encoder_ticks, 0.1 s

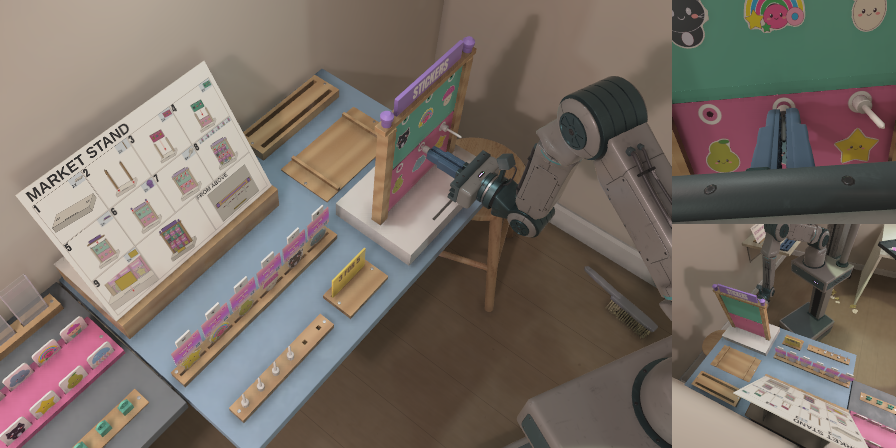R joints -5 61 -6 114 -23 -87 7, 683 102 161, 90 44 0, 44 -90 0, 4. Torso joints 579. Base. Camera -56 643 1218, 52 -23 -83, -40 -92 1
1986,2742,1985,3341,1784,1061,2123,4,579,0,0,2048

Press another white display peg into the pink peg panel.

1983,2746,1989,3319,1790,1081,2127,0,579,0,0,2048
